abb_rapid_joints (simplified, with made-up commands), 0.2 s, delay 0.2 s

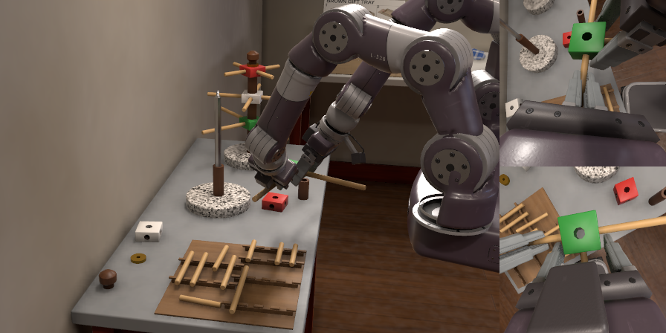R joints -22 -16 75 92 -80 14 104, 429 -98 182, 50 -5 -86, -10 -99 0, 72. L joints -8 21 47 86 85 45 10, 461 -25 185, 16 -73 -67, -94 9 -33, 11. Torso joints 728. Base. Camera -26 1217 763, 38 -84 -38, -91 -41 1
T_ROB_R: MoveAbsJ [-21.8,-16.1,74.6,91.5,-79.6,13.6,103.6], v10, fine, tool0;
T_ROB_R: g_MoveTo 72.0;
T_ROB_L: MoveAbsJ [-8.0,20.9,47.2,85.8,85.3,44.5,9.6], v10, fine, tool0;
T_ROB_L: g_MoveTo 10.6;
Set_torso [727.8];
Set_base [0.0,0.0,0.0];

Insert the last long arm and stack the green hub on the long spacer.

T_ROB_R: MoveAbsJ [-21.7,-15.9,74.2,91.7,-79.3,13.5,103.2], v10, fine, tool0;
T_ROB_R: g_MoveTo 24.1;
T_ROB_L: MoveAbsJ [-7.9,20.9,47.2,85.8,85.3,44.7,9.6], v10, fine, tool0;
T_ROB_L: g_MoveTo 0.0;
